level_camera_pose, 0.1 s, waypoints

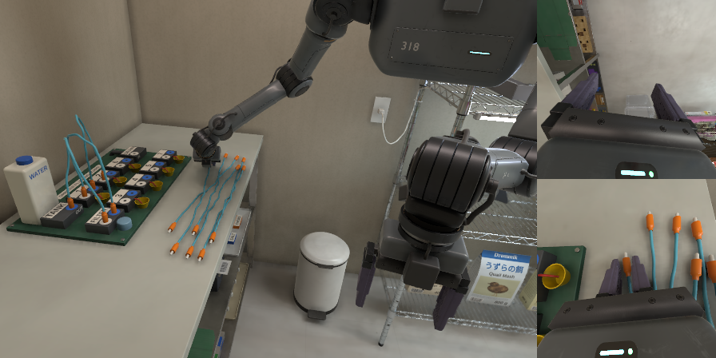R -194 568 1158, -4 67 74, 100 0 5, 21. L 207 364 321, 0 100 0, 95 0 -32, 94. Base. Camera 590, 3 48 88, 100 -6 0
R451642540496567574600500505021 L552591330500600500595500468094 B500500500

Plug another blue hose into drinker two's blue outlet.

R451642540497567574600500504000
